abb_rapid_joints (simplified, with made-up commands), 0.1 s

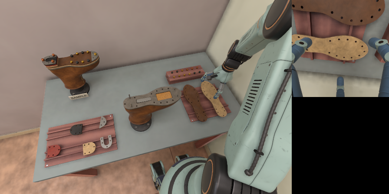R joints 36 36 104 9 35 -20, 381 -290 93, -1 1 -100, 92 -38 -1, 124, tips 0 -70 146, 60 35 146, -61 35 147. Torso joints 270. Base. Head -14 60. Camera 38 193 747, 49 -12 -86, -24 -97 0
MoveAbsJ [35.7,35.5,103.9,8.9,34.9,-20.4], v10, fine, tool0;
g_MoveTo 123.9;
Set_thumb [0.0,-70.1,146.4];
Set_index [60.4,34.8,146.4];
Set_middle [-60.7,35.0,146.5];
Set_torso [269.8];
Set_base [0.0,0.0,0.0];
Set_head [-14.1,59.8];

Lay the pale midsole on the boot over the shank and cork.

MoveAbsJ [35.7,38.8,103.2,9.5,31.9,-21.2], v200, fine, tool0;
g_MoveTo 124.3;
Set_thumb [0.0,-70.2,146.4];
Set_index [60.8,34.9,146.3];
Set_middle [-61.0,35.1,146.5];
Set_base [-0.1,0.1,0.0];
